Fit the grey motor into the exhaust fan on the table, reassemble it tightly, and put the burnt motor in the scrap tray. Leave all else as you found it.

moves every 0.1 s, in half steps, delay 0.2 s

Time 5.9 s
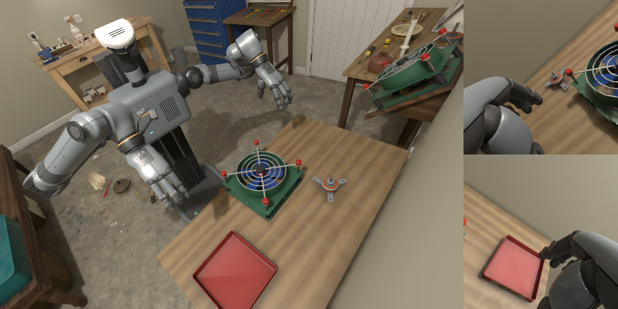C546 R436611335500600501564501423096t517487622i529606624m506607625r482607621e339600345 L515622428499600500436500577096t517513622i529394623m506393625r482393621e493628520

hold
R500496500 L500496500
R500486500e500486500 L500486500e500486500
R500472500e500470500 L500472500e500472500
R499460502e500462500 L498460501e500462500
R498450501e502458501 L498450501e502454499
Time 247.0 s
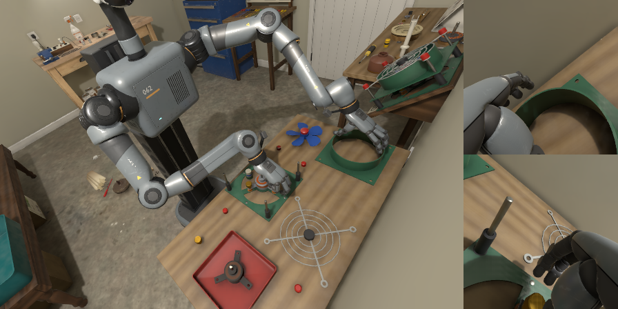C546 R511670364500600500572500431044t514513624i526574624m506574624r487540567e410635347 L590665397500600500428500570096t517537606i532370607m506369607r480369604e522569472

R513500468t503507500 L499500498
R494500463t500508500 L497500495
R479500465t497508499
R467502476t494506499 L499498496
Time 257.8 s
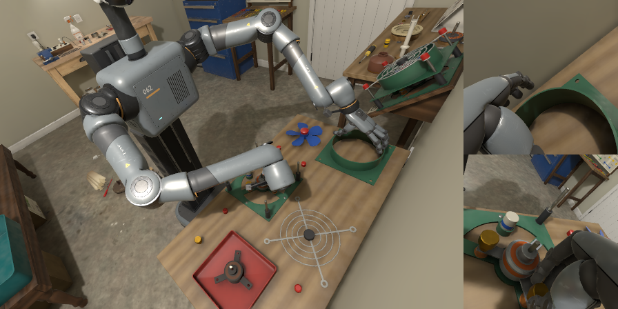C546 R505670365500600499521501598015t516532623i525562624m506565624r487540561e418606325 L589665397500600500428500570096t517537606i532370607m506369607r480369604e522569472

R499504502501600498500t507539479i498481492m500478489r500501498
R501502502502594499500e444538500
R501504502501594498500r500501499
R502504501500598500500r500501499
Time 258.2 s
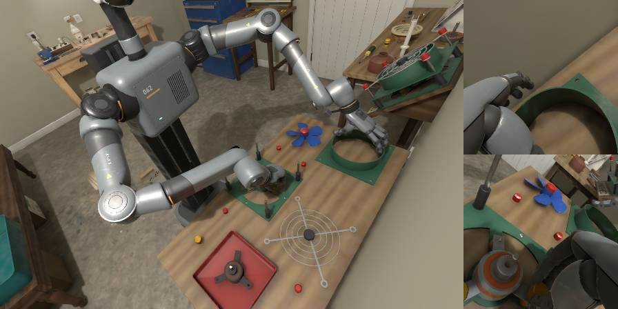C546 R505670366499600500582500557014t515532623i525561624m506565624r487541558e403610321 L590665397500600500428500570096t517537606i532370607m506369607r480369604e522569472

R504504501500604500500
R504504499498610499500
R503502497498616499500
R504502495498618499500t514539480m500476489r500501499
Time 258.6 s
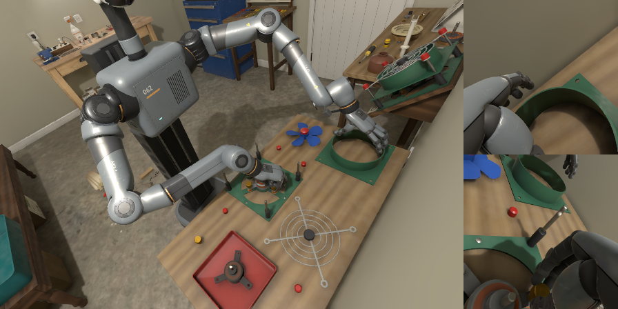C546 R505670366500600501600500493014t511533622i525560623m506566624r487542557e399622328 L590665397500600500428500570096t517537606i532370607m506369607r480369604e522569472

R498500499500474500500e491486481
Rt517539480i499485494m500475488
R496500499
hold
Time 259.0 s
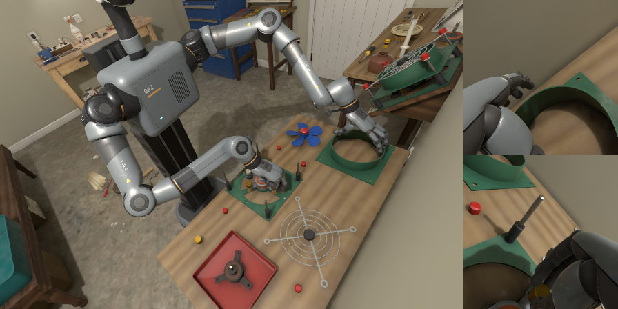C546 R506670366500600501595500470014t515532623i525560623m506566624r486543556e401630337 L590665398500600500428500569096t517537606i532370607m506369607r480369604e522569472

Rt508539479i498482492m500477488
Rt506529488i499487495m500483493
R499500502t502509498i500496499m500495498 L500500500
Rt501500500i500501500m500501500
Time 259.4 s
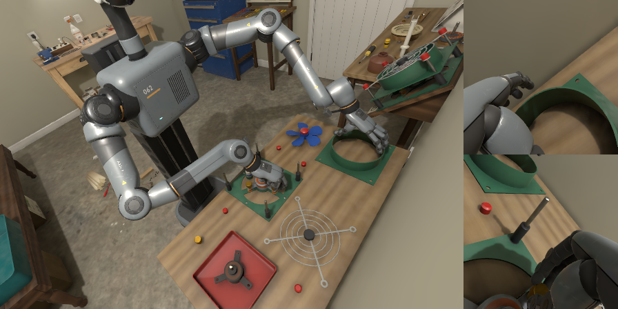C546 R506670366500600501596500472014t516533623i525561624m506565624r486543556e400628334 L590665397500600500428500570096t517537606i532370607m506369607r480369604e522569472

R499498502t501499500i500501500m500501500
Rt501499500i500502500m500501500
R500496500t500498500i500502500m500501500
R500492500t500492499i501507500m500505499r500499502 L498498499
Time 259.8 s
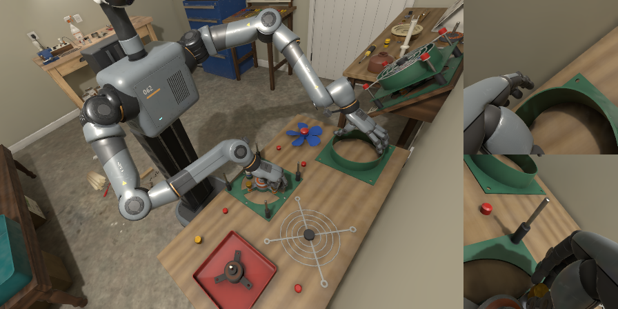C546 R506670366500600501596500472019t517530623i525563624m506568625r486543556e400629334 L590665397500600500428500570096t517537606i532370607m506369607r480369604e522569472

R498476499t500492500i501508500m500506499r500498506 L499498498
R492460498t500495501i500505501m500504500r500498507
R482454489498494499500m500499501r500498506
R467458478498486501500t500501500m500497500r500499505
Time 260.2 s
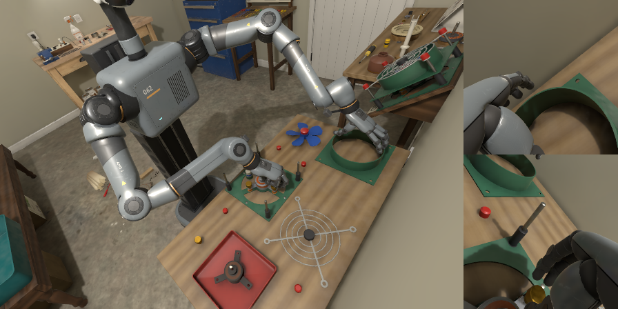C546 R505666366500600502596500473032t517523623i526570624m506573624r487541560e400628334 L590665397500600500428500570096t517537606i532370607m506369607r480369604e522569472

R445470467498480501500i500499500m500497500
R427482456498474501500r500500502
R418492451499472502500m500499500e403452455
R417500449502472501500e399442460
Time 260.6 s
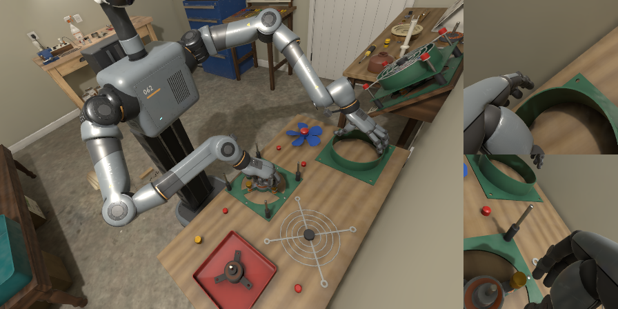C546 R494658359500600499599500487030t517524623i526570625m506571625r487540566e388622325 L590665397499600500428500570096t517537606i532370607m506369607r480369604e522569472

R420506452500472500500e403436469
R424508453499470502500e415428477
R423510450499470502500
R417512449502470501500
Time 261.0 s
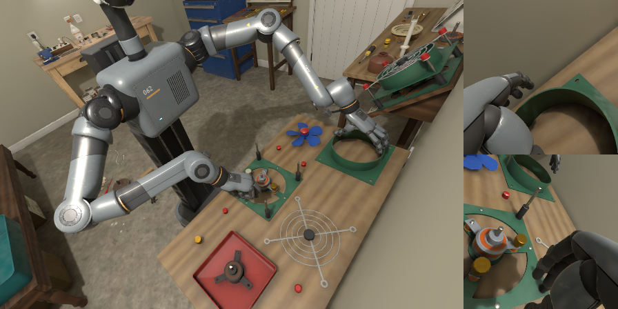C546 R478659350500600499600500506030t517524623i526570625m506570625r487540566e371612320 L590665397500600500428500570096t517537606i532370607m506369607r480369604e522569472

R415512448502468501500
R415512448499468502500
R416514446499470502500
R416514446501470502500
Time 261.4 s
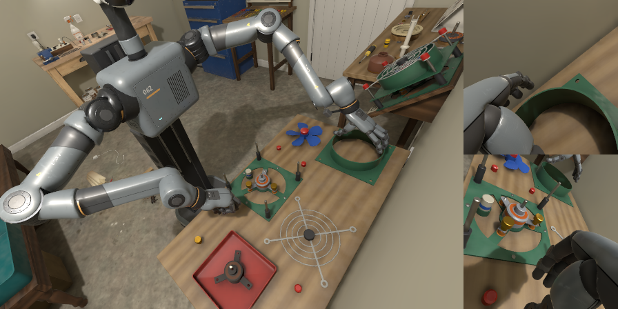C546 R460661339500600499595500530030t517524623i526570625m506570625r487540566e354591317 L590665397500600500428500570096t517537606i532370607m506369607r480369604e522569472

R416512444499470502500
R421510450500470500500
R438508461502476501500
R460506474501484502500
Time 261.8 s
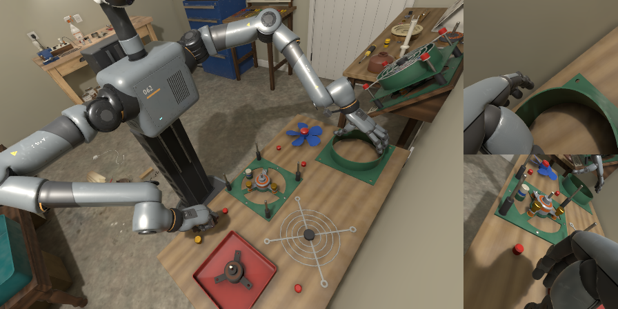C546 R441664327500600499586500551030t517524623i526570625m506570625r487540566e347569319 L590665397500600500428500570096t517537606i532370607m506369607r480369604e522569472

R481504488501492502500
hold
hold
R500502500
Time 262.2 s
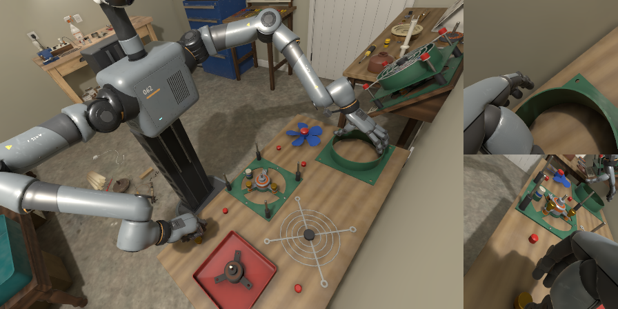C546 R434665322500600500580500559030t517524623i526570625m506570625r487540566e346564321 L590665397500600500428500570096t517537606i532370607m506369607r480369604e522569472

R498514499
R498528499
R501536498
R501536498
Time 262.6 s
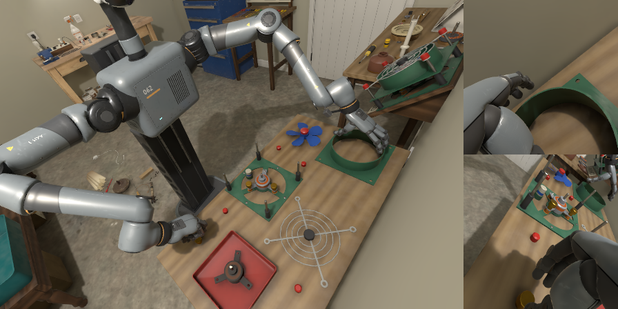C546 R433667323500600500580500560030t517524623i526570625m506570625r487540566e346566320 L590665397500600500428500570096t517537606i532370607m506369607r480369604e522569472

R498528499
R498518499t500502500i500496500m500497500
R499510502t500504500i499494500m500495500
R500506500i499494500m500495500
